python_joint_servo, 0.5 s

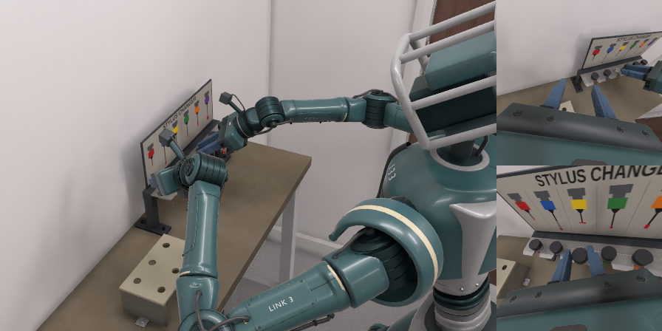R joints 75 20 -74 83 -132 50 32, 649 21 169, 67 46 -57, 57 -82 1, 29. L joints 61 62 -43 120 -123 69 36, 540 246 261, 79 -22 -57, -27 -96 0, 48. Torso joints 392. Base. Camera -194 880 982, 51 -63 -59, -78 -63 1
right.servo_j([1.313, 0.358, -1.283, 1.441, -2.297, 0.868, 0.554])
right.gripper.move(0.029)
left.servo_j([1.068, 1.087, -0.749, 2.101, -2.141, 1.201, 0.622])
left.gripper.move(0.048)
torso.move(0.392)
base.move(0.000, 0.000, 0.000)

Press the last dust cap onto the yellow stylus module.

right.servo_j([1.317, 0.306, -1.287, 1.348, -2.281, 0.836, 0.515])
right.gripper.move(0.000)
left.servo_j([1.068, 1.087, -0.749, 2.102, -2.141, 1.202, 0.623])
